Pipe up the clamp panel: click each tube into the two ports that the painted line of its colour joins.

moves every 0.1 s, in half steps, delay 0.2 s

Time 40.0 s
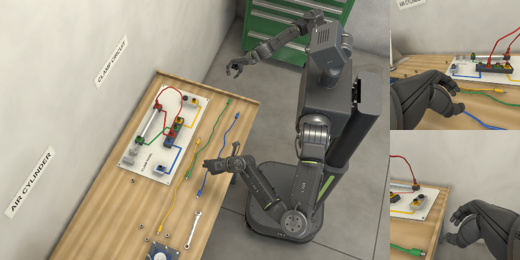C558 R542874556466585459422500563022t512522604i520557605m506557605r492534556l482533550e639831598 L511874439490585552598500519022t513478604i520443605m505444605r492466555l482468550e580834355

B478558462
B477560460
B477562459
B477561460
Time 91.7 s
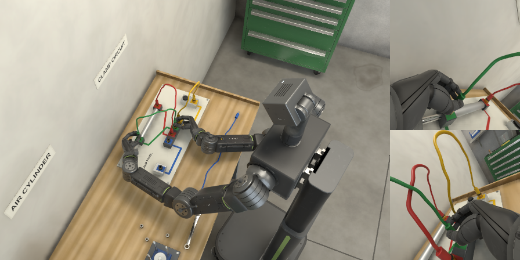C558 R472881497406524523524503597008t513527604i520548605m505548605r491536547l482535543e581880472 L428881480551528581585500447007t513472604i520451605m506452605r491464547l482465543e487860391

Rt500507498i500496499m498496499 L506516501502500496500t500493498i500504499m502505498
R499508498501500497500t499499500i501500500m498500500 Lt500502500i500500499m503500500
R500500500t498498500i500501500m499501500 L503502501t499502500i499499499m502499500
R500492500t498498500i500502500m499502500 L503494501t498503500i499499500m501498500
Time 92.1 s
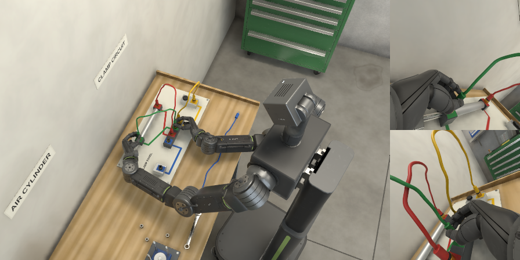C558 R472883497406525523524503597008t515527604i520549606m507548605r491536547l482535543e581880472 L428883480551525582585500447008t515471604i521450606m505451605r491464547l482465543e487860392

R503488501t498498500i500502500m499503500 L503488501t499502500i500498500m500498500
R503490501502498499500t499497500i500504500m500504500 L504488499499500503500t499504500i500496500m500496500
R503490501504496492500t500497500 L504488499497504509500
R500488500510492483500t500498500i500503500m500503500r500499501l500500501 L504488502495508518500t500502500i500497500m500497500r500501502l500501502
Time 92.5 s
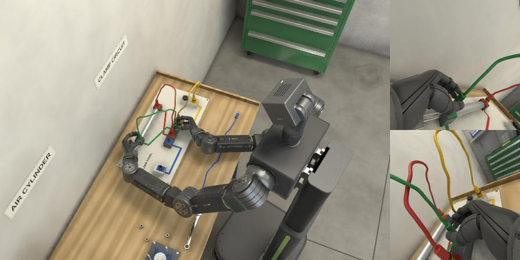C558 R472882497406526523524502597015t513524604i520551606m505551605r491536547l482535543e581881471 L428882480551526582585499447014t513475604i520448605m506448605r491464547l482465543e487861392

R498486501515488476500t500501500m500503500 L505484504493510529500r500502503l500501503
R497484499518486469500e492494527 L506484506492512534500t500499500r500502505l500502505
R498482501519486468500m500504500r500500501l500500501 L508482504491514537500m500499500r500501503
R497482502521486467500r500500501 L508482504491514537500r500500502l500500502
